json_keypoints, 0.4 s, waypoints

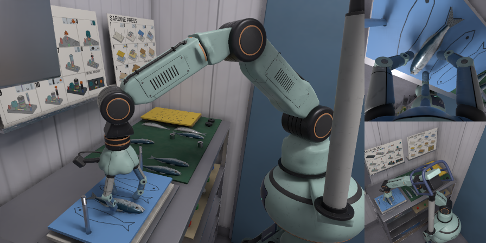R 433 403 975, 0 1 -100, 9 -100 -1, 55, tips 0 -35 147, 31 18 147, -31 19 147. Base. Camera 123 815 1381, 31 -88 -36, -94 -35 4
{"arm": {"points": [432.3, 402.0, 1094.9, 429.5, 440.4, 975.3, 436.0, 365.8, 974.6], "thumb": [0.0, -34.8, 146.8], "index": [30.6, 17.5, 146.9], "middle": [-31.0, 18.8, 147.2]}, "base": [0.0, 0.0, 0.000]}

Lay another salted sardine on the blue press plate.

{"arm": {"points": [408.4, 365.2, 1133.7, 422.5, 398.8, 1013.8, 396.9, 331.3, 1013.6], "thumb": [0.0, -33.8, 146.8], "index": [30.1, 17.3, 146.9], "middle": [-29.7, 17.2, 146.9]}, "base": [-0.1, 0.1, 0.000]}
